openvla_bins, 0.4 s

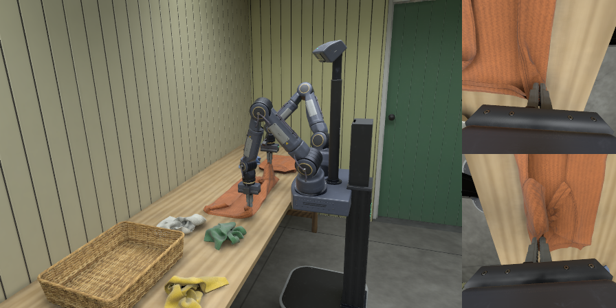R 249 51 2145, 3 96 29, -92 -9 39, 4. L 100 269 1755, 5 96 27, 91 6 -40, 2. Base. Camera 1612, -5 -96 -28

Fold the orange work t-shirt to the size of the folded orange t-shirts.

149 84 106 131 126 135 3 132 106 122 129 127 130 0 128 128 128
